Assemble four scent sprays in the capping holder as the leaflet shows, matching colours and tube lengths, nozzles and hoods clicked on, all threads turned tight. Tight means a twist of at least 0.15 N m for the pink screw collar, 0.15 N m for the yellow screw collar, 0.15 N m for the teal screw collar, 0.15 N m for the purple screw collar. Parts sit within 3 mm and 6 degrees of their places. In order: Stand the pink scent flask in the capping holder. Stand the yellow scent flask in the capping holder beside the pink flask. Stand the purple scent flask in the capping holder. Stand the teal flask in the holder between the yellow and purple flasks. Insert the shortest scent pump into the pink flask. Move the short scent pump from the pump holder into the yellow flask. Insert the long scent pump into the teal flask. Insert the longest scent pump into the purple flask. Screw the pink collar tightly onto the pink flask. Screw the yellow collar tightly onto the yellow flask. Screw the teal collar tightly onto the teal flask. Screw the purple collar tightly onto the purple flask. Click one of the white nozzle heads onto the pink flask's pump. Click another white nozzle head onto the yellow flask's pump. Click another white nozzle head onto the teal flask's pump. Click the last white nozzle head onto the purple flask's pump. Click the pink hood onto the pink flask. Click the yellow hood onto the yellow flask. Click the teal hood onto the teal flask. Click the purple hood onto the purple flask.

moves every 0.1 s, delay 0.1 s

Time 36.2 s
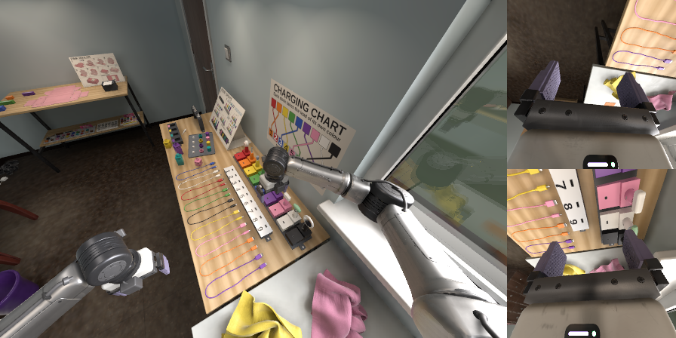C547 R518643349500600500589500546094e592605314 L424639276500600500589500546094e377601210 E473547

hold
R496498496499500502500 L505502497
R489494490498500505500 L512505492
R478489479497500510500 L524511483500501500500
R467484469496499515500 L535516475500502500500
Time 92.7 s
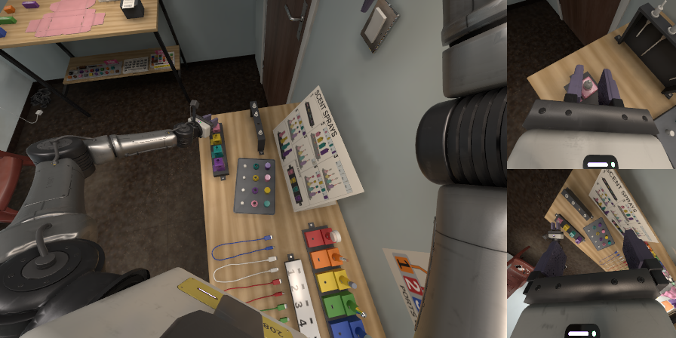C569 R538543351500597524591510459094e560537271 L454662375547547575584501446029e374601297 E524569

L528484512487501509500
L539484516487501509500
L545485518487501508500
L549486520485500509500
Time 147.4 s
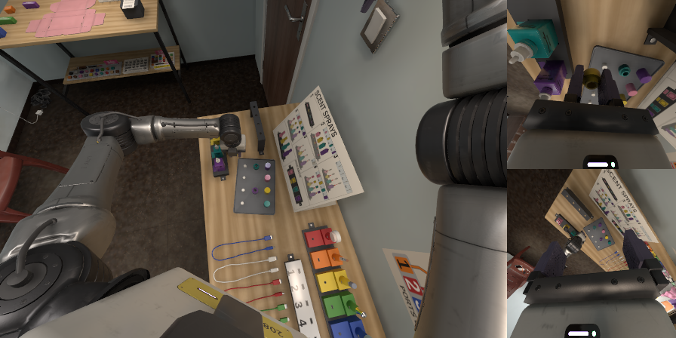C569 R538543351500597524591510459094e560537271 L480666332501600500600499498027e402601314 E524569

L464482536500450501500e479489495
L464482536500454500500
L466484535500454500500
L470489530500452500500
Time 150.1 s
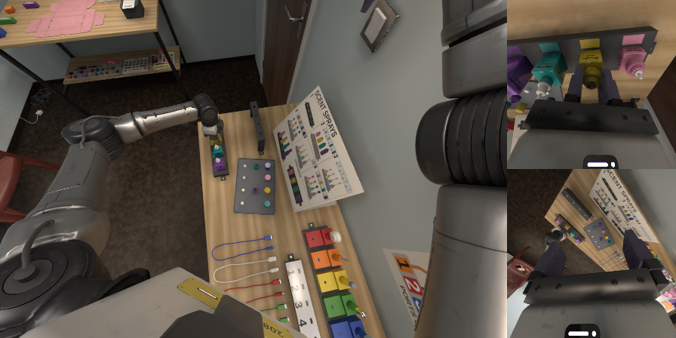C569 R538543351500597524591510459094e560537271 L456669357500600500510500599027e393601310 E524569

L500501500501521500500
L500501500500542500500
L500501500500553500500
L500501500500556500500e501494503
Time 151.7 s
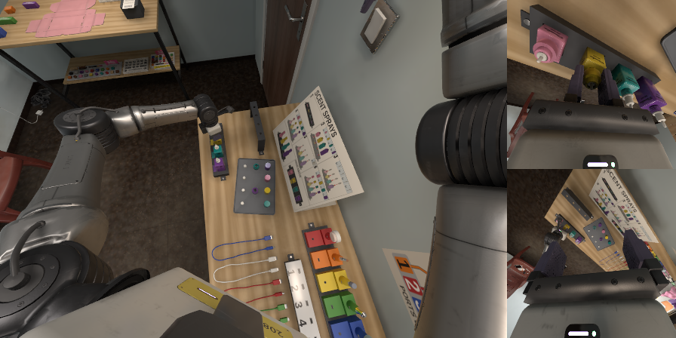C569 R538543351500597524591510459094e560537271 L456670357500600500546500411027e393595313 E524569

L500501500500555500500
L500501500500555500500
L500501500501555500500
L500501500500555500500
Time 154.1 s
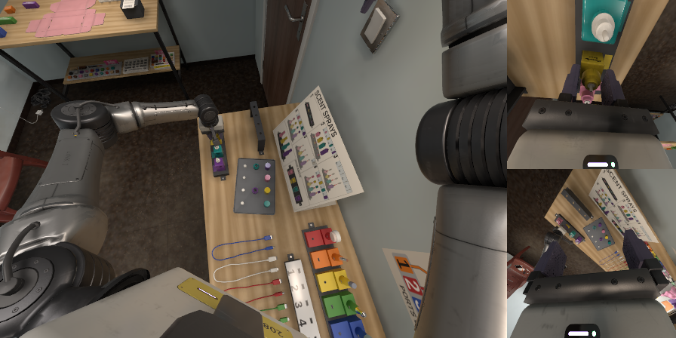C569 R538543351500597524591510459094e560537271 L456670357500600500402500478037e394591314 E524569

L500500500500442500500e499502499
L500500500500442500500
L500500500500443500500
L500500500500443500500
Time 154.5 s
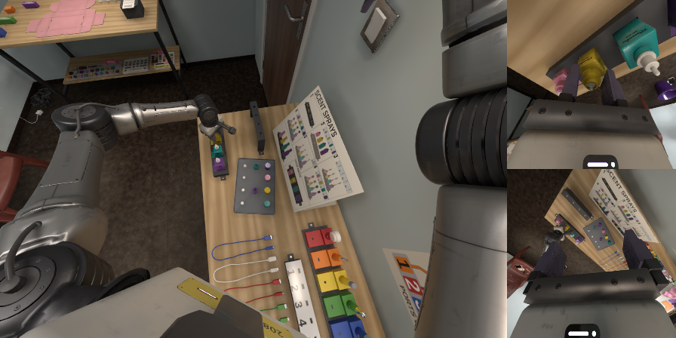C569 R538543351500597524591510459094e560537271 L456670357500600500450500413037e394593314 E524569

L501500500500443500500e500503499
L500500500500442500500
L500500500500442500500
L500500500500443500500
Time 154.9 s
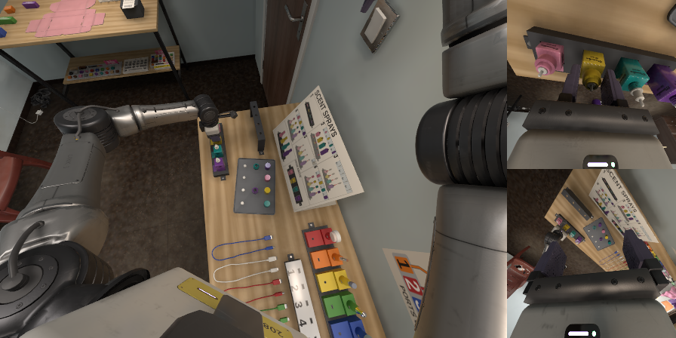C569 R538543351500597524591510459094e560537271 L456670357500600500529500404037e393594313 E524569

L500500499500443500500e500503499
L500500500500442500500
L500500501500442500500
L500500500500443499500
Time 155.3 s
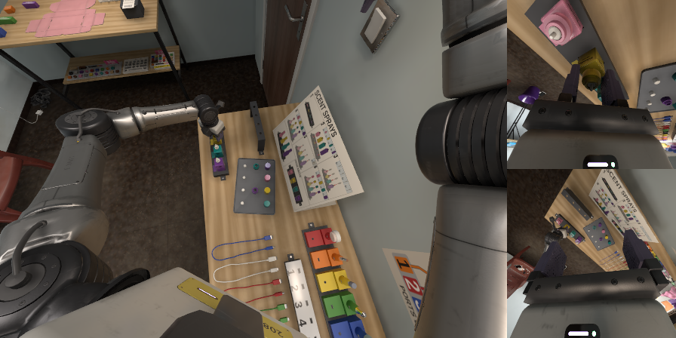C569 R538543351500597524591510459094e560537271 L456670357500600501590500456037e393596312 E524569

L500500499500443499500e499502499
L500500500500442500500
L500500501500442500500
L500500500500443500500
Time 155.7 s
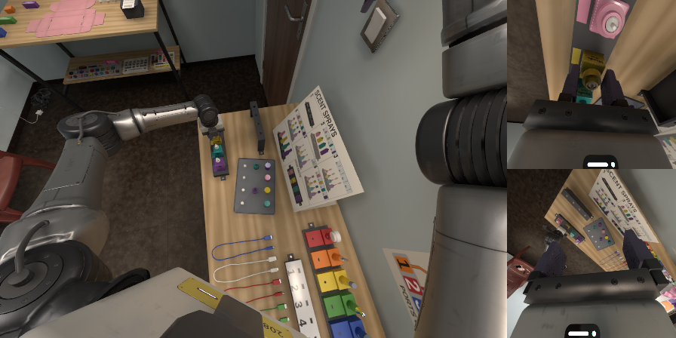C569 R538543351500597524591510459094e560537271 L456670357500600501593500536037e393598311 E524569

L500500499500443500500
L500500499500442500500e500504498
L500500500500442499500
L500500501500446500500
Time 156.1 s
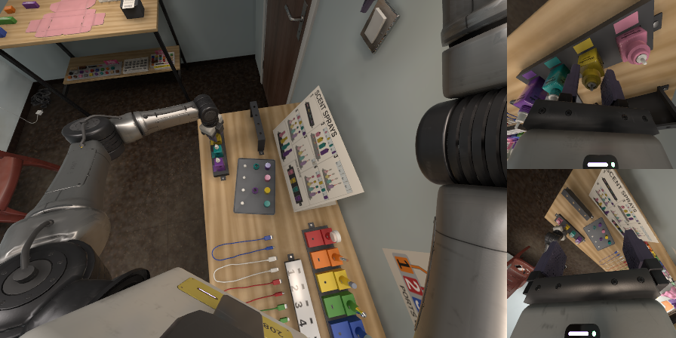C569 R538543351500597524591510459094e560537271 L456670357500600500537500593037e393601310 E524569

L500500500500466500500
L500500500500487500500
hold
hold
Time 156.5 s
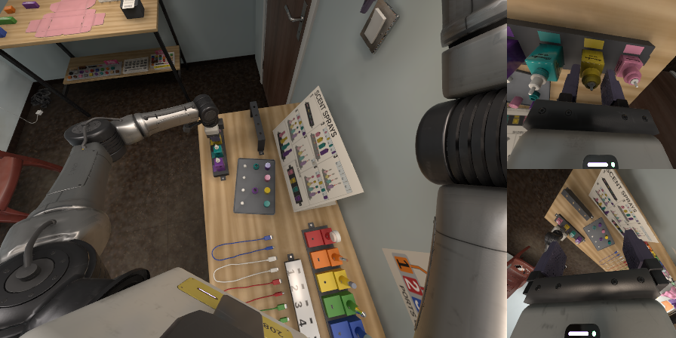C569 R538543351500597524591510459094e560537271 L456670357500600500487500599037e393602310 E524569

L500500500500500500463
hold
hold
hold
hold
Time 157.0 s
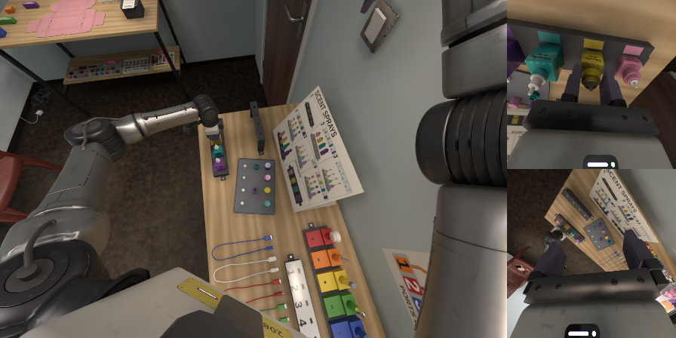C569 R538543351500597524591510459094e560537271 L456670357500600500486500599028e393602310 E524569

hold
L500500500500504500500
L500500500500522500500
L500500500500542500500e500494503
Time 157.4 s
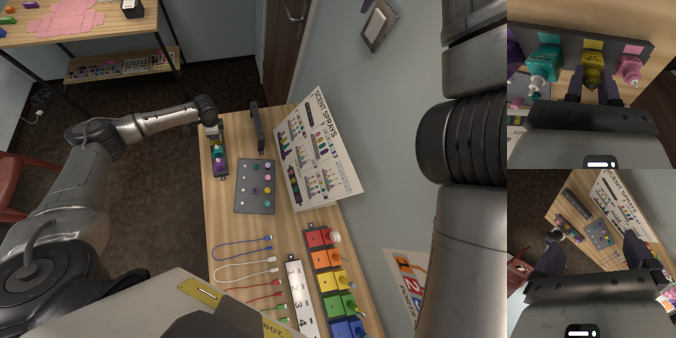C569 R538543351500597524591510459094e560537271 L456670357500600500491500600027e393602310 E524569

L500500500500553500500
L500500500500555500500
L500500500500555500500
L500500500500555500500e501492504
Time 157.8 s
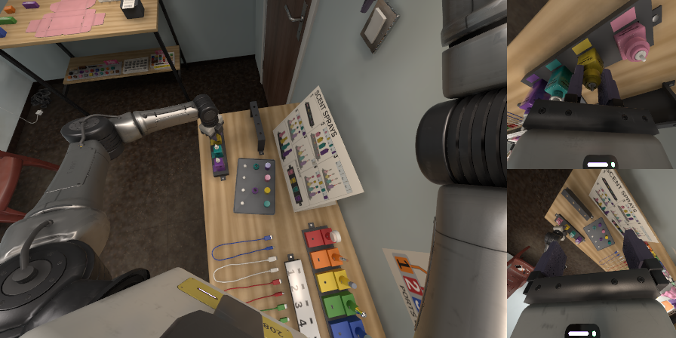C569 R538543351500597524591510459094e560537271 L456670357500600500561499579027e393600310 E524569

L500500500500556501500
L500500500500556501500
L500500500500555500500
L499500500500555500500
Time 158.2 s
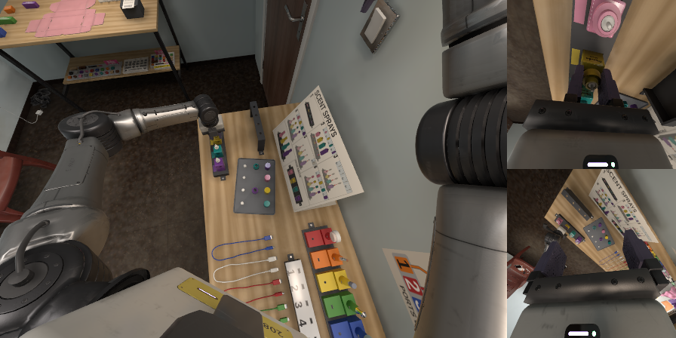C569 R538543351500597524591510459094e560537271 L456670357500600500598500522027e393598312 E524569

L499500500500556500500
L500500500500556501500e501493503
L500500500500556501500
L500500501501555500500
